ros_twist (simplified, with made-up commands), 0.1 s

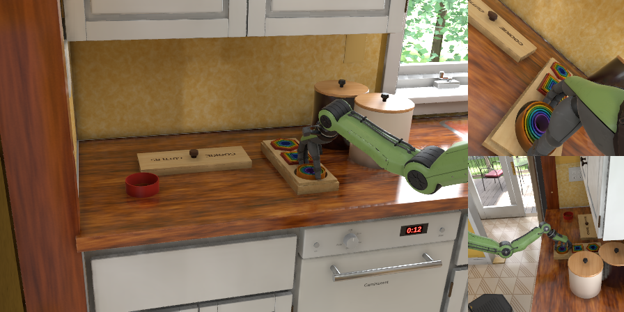R 666 -449 50, -2 -4 -100, 77 -64 1, 78, tips 15 -6 125, 24 87 125, 6 87 125, -10 43 56. Base. Camera 73 922 710, 49 -78 -39, -84 -54 2

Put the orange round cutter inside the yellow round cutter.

twist: {linear: {x: 0.000, y: 0.000, z: 0.000}, angular: {x: 0.00, y: 0.00, z: 0.00}}
gripper: {position: 0.063}
thumb: {thumb_x: 0.003, thumb_y: -0.035, thumb_z: -0.001}
index: {index_x: 0.000, index_y: 0.000, index_z: 0.000}
middle: {middle_x: 0.000, middle_y: 0.028, middle_z: 0.005}
ring: {ring_x: 0.000, ring_y: 0.000, ring_z: 0.000}
cmd_vel: {linear: {x: 0.000, y: 0.000}, angular: {z: 0.00}}
